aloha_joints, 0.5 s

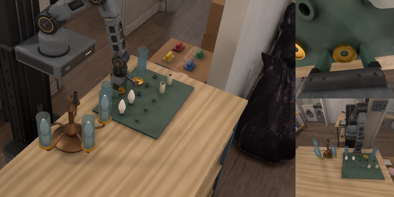R joints -11 44 122 -1 13 11, 411 69 24, 0 0 -100, 2 -100 0, 77. Torso joints 588. Base. Camera 1191 -1239 1259, -33 69 -64, 87 49 9
[-0.197, 0.773, 2.133, -0.015, 0.234, 0.192, 0.82, 0.588, 0.000, 0.000, 0.000]

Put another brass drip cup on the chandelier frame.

[-0.197, 0.773, 2.133, -0.015, 0.234, 0.192, 0.57, 0.588, 0.000, 0.000, 0.000]
